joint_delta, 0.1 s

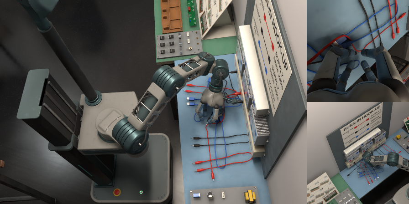R joints 42 -86 53 72 52 79 157, 497 58 38, -23 -43 -87, -91 -23 35, 32, tips 0 -25 158, 26 0 158, 0 26 157, -26 0 158. Torso joints 526. Base. Camera 469 -580 1377, -15 48 -87, 99 3 -16

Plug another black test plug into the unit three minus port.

R492510546467520500488500t500500500i500500500m500500500r500500500 T501 B500500500
